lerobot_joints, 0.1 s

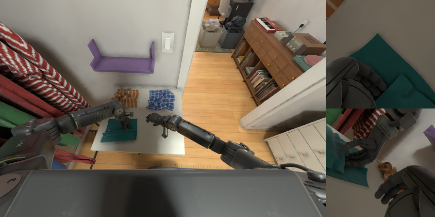R joints 22 20 -62 89 40 -26 -13, 434 88 887, 16 30 -94, 44 83 34, 30, tips 13 18 104, 18 61 105, 3 61 105, -11 61 103, -23 62 91. L joints 47 47 -84 85 64 -66 47, 407 251 849, -66 -6 -75, -74 -6 67, 30, tips 13 -18 104, 17 -60 105, 3 -61 105, -11 -61 102, -23 -63 92. Torso joints 888. Base. Head 0 57. Camera 131 18 1547, 53 -1 -85, 0 -100 1
{"right_j1.pos": 22.5, "right_j2.pos": 20.3, "right_j3.pos": -62.3, "right_j4.pos": 89.2, "right_j5.pos": 40.1, "right_j6.pos": -26.2, "right_j7.pos": -12.9, "right_grip.pos": 38, "right_thumb_x.pos": 12.6, "right_thumb_y.pos": 17.9, "right_thumb_z.pos": 104.5, "right_index_x.pos": 17.6, "right_index_y.pos": 60.8, "right_index_z.pos": 105.3, "right_middle_x.pos": 3.2, "right_middle_y.pos": 60.9, "right_middle_z.pos": 105.1, "right_ring_x.pos": -10.8, "right_ring_y.pos": 61.4, "right_ring_z.pos": 102.6, "right_little_x.pos": -23.1, "right_little_y.pos": 62.4, "right_little_z.pos": 91.4, "left_j1.pos": 46.9, "left_j2.pos": 46.6, "left_j3.pos": -83.5, "left_j4.pos": 85.1, "left_j5.pos": 64.3, "left_j6.pos": -66.5, "left_j7.pos": 47.5, "left_grip.pos": 37, "left_thumb_x.pos": 12.6, "left_thumb_y.pos": -18.2, "left_thumb_z.pos": 104.2, "left_index_x.pos": 17.3, "left_index_y.pos": -60.3, "left_index_z.pos": 104.9, "left_middle_x.pos": 3.0, "left_middle_y.pos": -60.7, "left_middle_z.pos": 105.0, "left_ring_x.pos": -10.8, "left_ring_y.pos": -60.8, "left_ring_z.pos": 102.3, "left_little_x.pos": -23.3, "left_little_y.pos": -62.7, "left_little_z.pos": 91.6, "t1.pos": 887.8, "forward.pos": 0.0, "left.pos": 0.0, "turn_left.pos": 0.0, "pan.pos": 0.1, "tilt.pos": 57.3}

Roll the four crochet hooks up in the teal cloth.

{"right_j1.pos": 22.5, "right_j2.pos": 20.3, "right_j3.pos": -62.4, "right_j4.pos": 89.2, "right_j5.pos": 40.1, "right_j6.pos": -26.2, "right_j7.pos": -12.9, "right_grip.pos": 38, "right_thumb_x.pos": 12.7, "right_thumb_y.pos": 17.7, "right_thumb_z.pos": 104.5, "right_index_x.pos": 17.6, "right_index_y.pos": 60.9, "right_index_z.pos": 105.3, "right_middle_x.pos": 3.2, "right_middle_y.pos": 60.9, "right_middle_z.pos": 105.0, "right_ring_x.pos": -10.7, "right_ring_y.pos": 61.5, "right_ring_z.pos": 102.6, "right_little_x.pos": -23.1, "right_little_y.pos": 62.6, "right_little_z.pos": 91.4, "left_j1.pos": 46.6, "left_j2.pos": 47.4, "left_j3.pos": -83.5, "left_j4.pos": 86.6, "left_j5.pos": 63.9, "left_j6.pos": -66.6, "left_j7.pos": 48.2, "left_grip.pos": 37, "left_thumb_x.pos": 12.8, "left_thumb_y.pos": -18.2, "left_thumb_z.pos": 104.2, "left_index_x.pos": 17.3, "left_index_y.pos": -60.3, "left_index_z.pos": 104.9, "left_middle_x.pos": 3.0, "left_middle_y.pos": -61.3, "left_middle_z.pos": 104.8, "left_ring_x.pos": -10.8, "left_ring_y.pos": -60.2, "left_ring_z.pos": 102.3, "left_little_x.pos": -23.0, "left_little_y.pos": -62.8, "left_little_z.pos": 91.3, "t1.pos": 887.8, "forward.pos": 0.0, "left.pos": 0.1, "turn_left.pos": 0.0, "pan.pos": 0.1, "tilt.pos": 57.3}
